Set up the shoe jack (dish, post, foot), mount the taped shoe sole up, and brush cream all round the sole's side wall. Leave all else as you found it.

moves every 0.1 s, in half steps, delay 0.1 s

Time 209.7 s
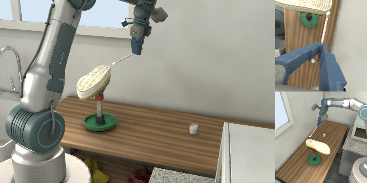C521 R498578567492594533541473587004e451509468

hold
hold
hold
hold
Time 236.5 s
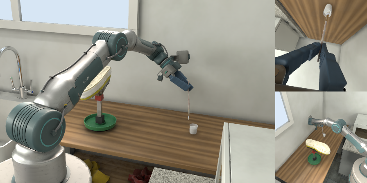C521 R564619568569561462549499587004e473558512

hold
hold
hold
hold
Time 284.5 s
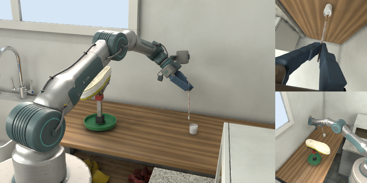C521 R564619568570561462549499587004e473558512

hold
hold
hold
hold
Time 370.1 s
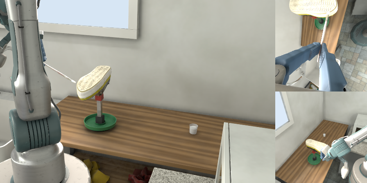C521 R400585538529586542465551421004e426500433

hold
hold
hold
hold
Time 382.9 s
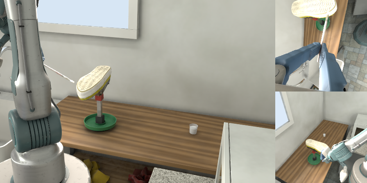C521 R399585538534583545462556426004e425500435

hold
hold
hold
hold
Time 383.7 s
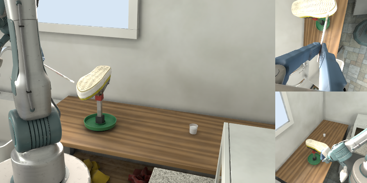C521 R399585538534583545462556426004e425500435

hold
hold
hold
hold
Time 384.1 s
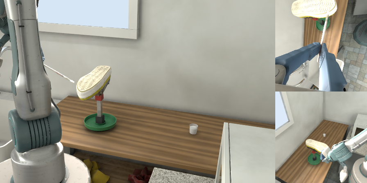C521 R399585538534583545462556426004e425500435

hold
hold
hold
hold
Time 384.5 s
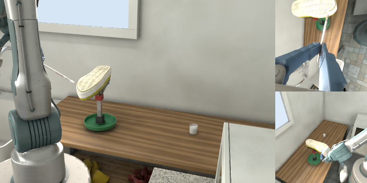C521 R399585538534583545462556426004e425500435

hold
hold
hold
hold
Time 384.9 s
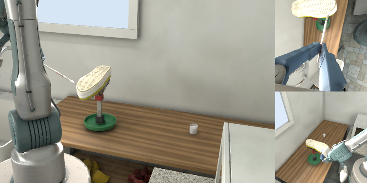C521 R399585538534583545462556426004e425500435

hold
hold
hold
hold
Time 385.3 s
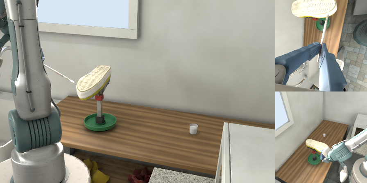C521 R399585538534583545462556426004e425500435

hold
hold
hold
hold
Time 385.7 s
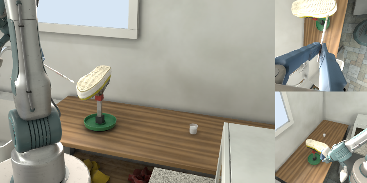C521 R399585538534583545462556426004e425500435

hold
hold
hold
hold
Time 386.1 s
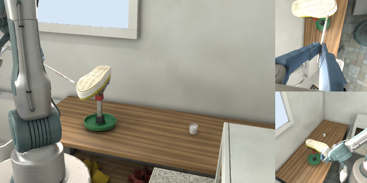C521 R399585538534583545462556426004e425500435

hold
hold
hold
hold
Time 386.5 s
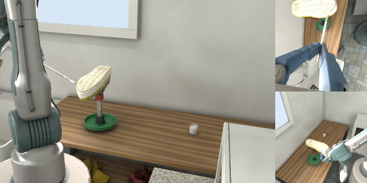C521 R399585538534583545462556426004e425500435

hold
hold
hold
hold
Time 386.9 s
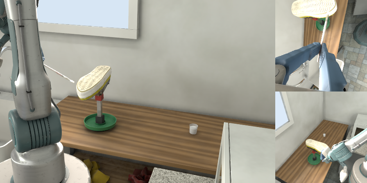C521 R399585538534583545462556426004e425500435

hold
hold
hold
hold
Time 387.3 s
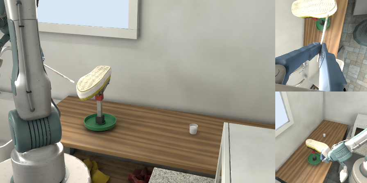C521 R399585538534583545462556426004e425500435

hold
hold
hold
hold
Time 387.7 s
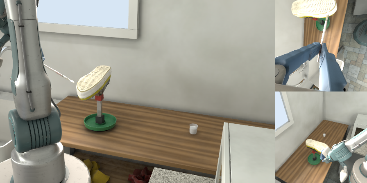C521 R399585538534583545462556426004e425500435

hold
hold
hold
hold
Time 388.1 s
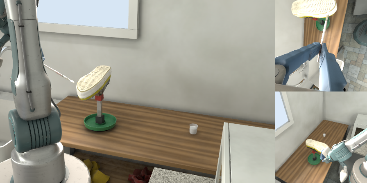C521 R399585538534583545462556426004e425500435

hold
hold
hold
hold
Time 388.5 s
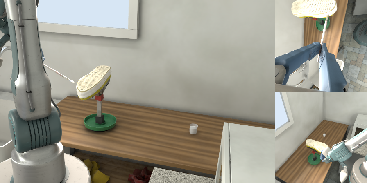C521 R399585538534583545462556426004e425500435

hold
hold
hold
hold
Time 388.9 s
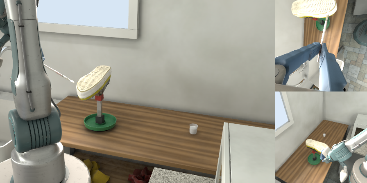C521 R399585538534583545462556426004e425500435

hold
hold
hold
hold
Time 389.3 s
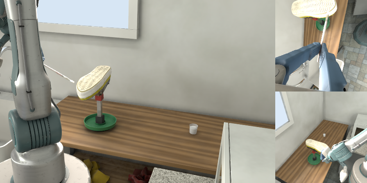C521 R399585538534583545462556426004e425500435

hold
hold
hold
hold
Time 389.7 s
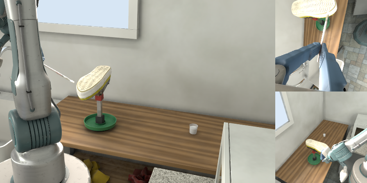C521 R399585538534583545462556426004e425500435

hold
hold
hold
hold
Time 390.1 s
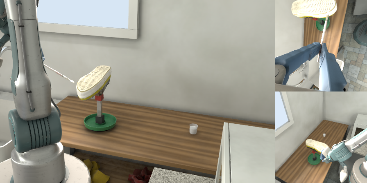C521 R399585538534583545462556426004e425500435

hold
hold
hold
hold
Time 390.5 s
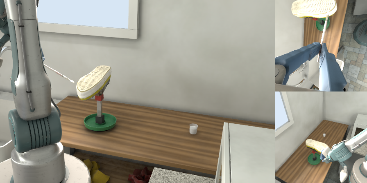C521 R399585538534583545462556426004e425500435

hold
hold
hold
hold
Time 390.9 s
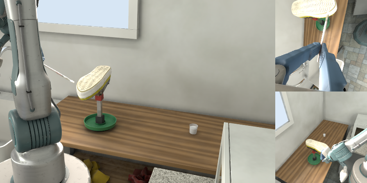C521 R399585538534583545462556426004e425500435

hold
hold
hold
hold
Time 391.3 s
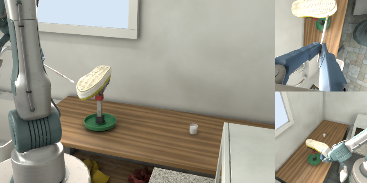C521 R399585538534583545462556426004e425500435

hold
hold
hold
hold
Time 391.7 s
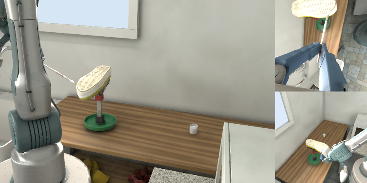C521 R399585538534583545462556426004e425500435

hold
hold
hold
hold
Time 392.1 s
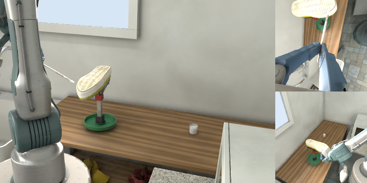C521 R399585538534583545462556426004e425500435

hold
hold
hold
hold
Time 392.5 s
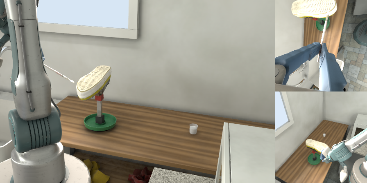C521 R399585538534583545462556426004e425500435

hold
hold
hold
hold
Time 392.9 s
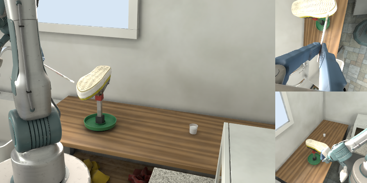C521 R399585538534583545462556426004e425500435

hold
hold
hold
hold
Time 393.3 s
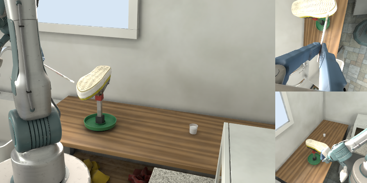C521 R399585538534583545462556426004e425500435

hold
hold
hold
hold
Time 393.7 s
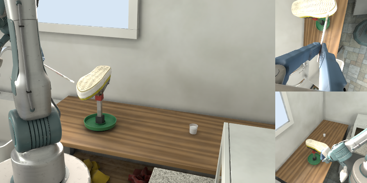C521 R399585538534583545462556426004e425500435

hold
hold
hold
hold
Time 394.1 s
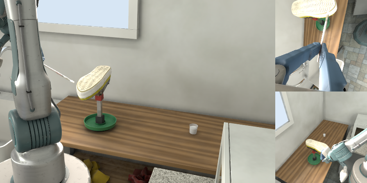C521 R399585538534583545462556426004e425500435

hold
hold
hold
hold
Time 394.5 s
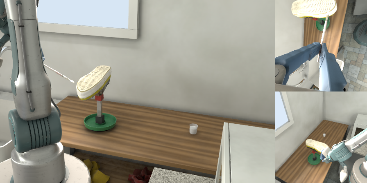C521 R399585538534583545462556426004e425500435

hold
hold
hold
hold
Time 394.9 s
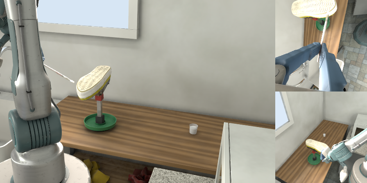C521 R399585538534583545462556426004e425500435

hold
hold
hold
hold
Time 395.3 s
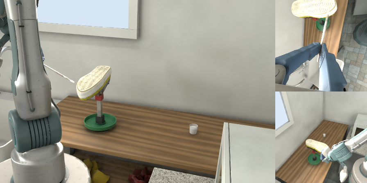C521 R399585538534583545462556426004e425500435

hold
hold
hold
hold
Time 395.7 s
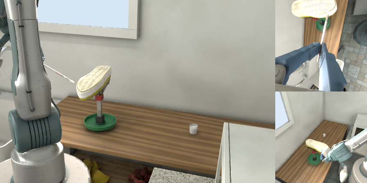C521 R399585538534583545462556426004e425500435

hold
hold
hold
hold
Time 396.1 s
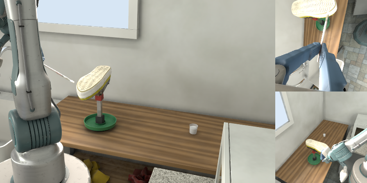C521 R399585538534583545462556426004e425500435

hold
hold
hold
hold
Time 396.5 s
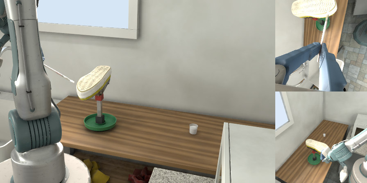C521 R399585538534583545462556426004e425500435

hold
hold
hold
hold
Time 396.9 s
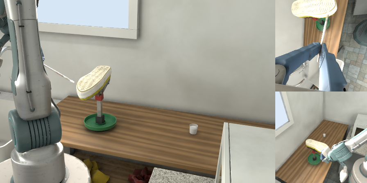C521 R399585538534583545462556426004e425500435

hold
hold
hold
hold
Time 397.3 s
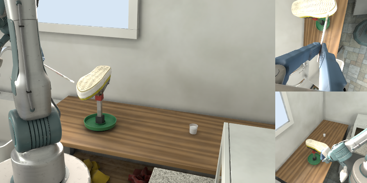C521 R399585538534583545462556426004e425500435

hold
hold
hold
hold
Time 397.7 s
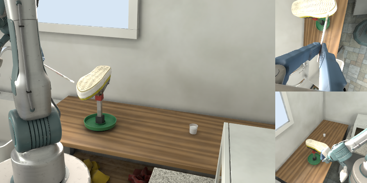C521 R399585538534583545462556426004e425500435

hold
hold
hold
hold
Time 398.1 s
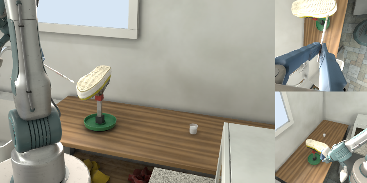C521 R399585538534583545462556426004e425500435

hold
hold
hold
hold
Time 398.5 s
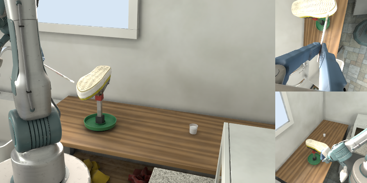C521 R399585538534583545462556426004e425500435

hold
hold
hold
hold
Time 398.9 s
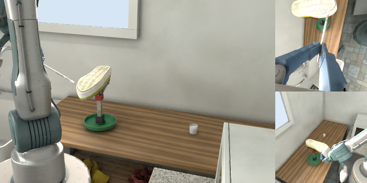C521 R399585538534583545462556426004e425500435

hold
hold
hold
hold
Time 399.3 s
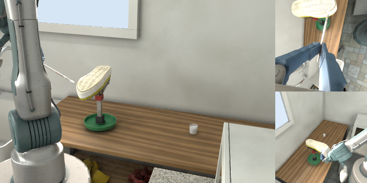C521 R399585538534583545462556426004e425500435

hold
hold
hold
hold
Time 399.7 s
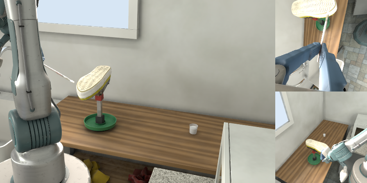C521 R399585538534583545462556426004e425500435

hold
hold
hold
hold
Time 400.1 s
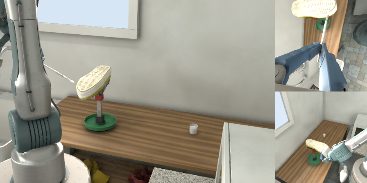C521 R399585538534583545462556426004e425500435

hold
hold
hold
hold
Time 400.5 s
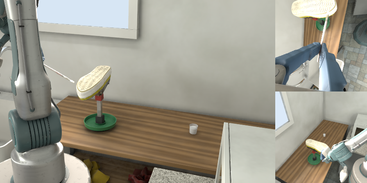C521 R399585538534583545462556426004e425500435

hold
hold
hold
hold
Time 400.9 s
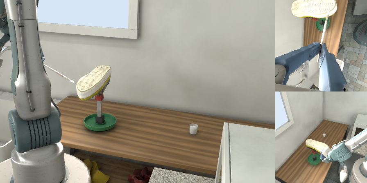C521 R399585538534583545462556426004e425500435

hold
hold
hold
hold
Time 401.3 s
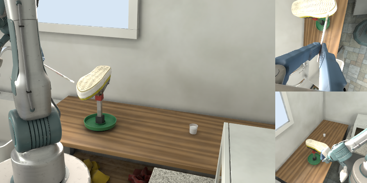C521 R399585538534583545462556426004e425500435

hold
hold
hold
hold
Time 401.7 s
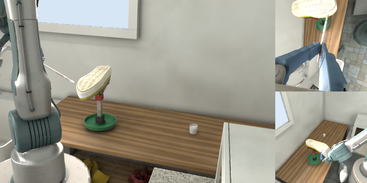C521 R399585538534583545462556426004e425500435

hold
hold
hold
hold
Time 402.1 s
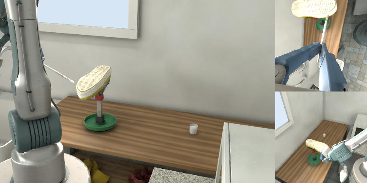C521 R399585538534583545462556426004e425500435

hold
hold
hold
hold
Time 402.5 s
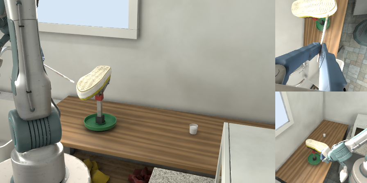C521 R399585538534583545462556426004e425500435

hold
hold
hold
hold
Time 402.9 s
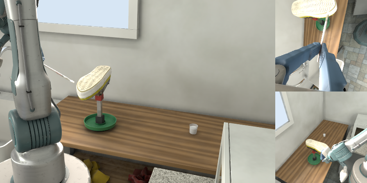C521 R399585538534583545462556426004e425500435

hold
hold
hold
hold
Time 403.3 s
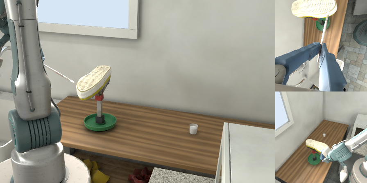C521 R399585538534583545462556426004e425500435

hold
hold
hold
hold
